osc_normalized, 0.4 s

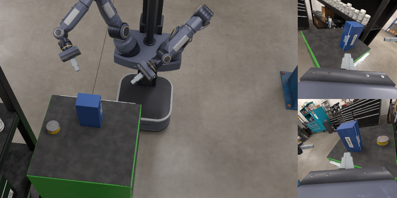R 472 -378 211, 75 53 -40, 45 -85 -28, 0. L 505 -55 192, 60 -69 -39, -68 -71 21, 0. Camera 1619 52 1693, -56 -1 -83, -9 99 6

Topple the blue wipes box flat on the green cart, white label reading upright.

[0.482, -0.051, -0.261, -0.020, 0.203, 0.025, 0.98, 0.352, -0.364, -0.187, -0.069, 0.362, 0.111, 1.00]
